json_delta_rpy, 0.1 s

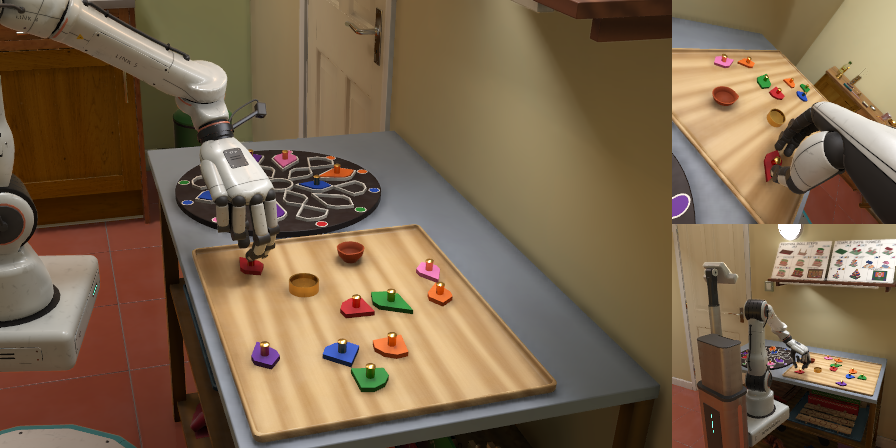R 484 42 56, 0 0 -100, 49 -87 0, 27, tips 21 42 177, 33 91 178, 9 91 178, -14 57 94, -30 55 84. Base. Camera 508 -1400 789, 8 90 -43, 100 -8 2

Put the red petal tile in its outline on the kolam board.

{"arm": {"position": {"x": 0.4, "y": -0.2, "z": -5.0}, "grip": 0.14, "thumb": {"thumb_x": 0.1, "thumb_y": 1.9, "thumb_z": 0.0}, "index": {"index_x": 0.0, "index_y": -2.4, "index_z": 0.0}, "middle": {"middle_x": 0.0, "middle_y": -2.4, "middle_z": 0.0}}}
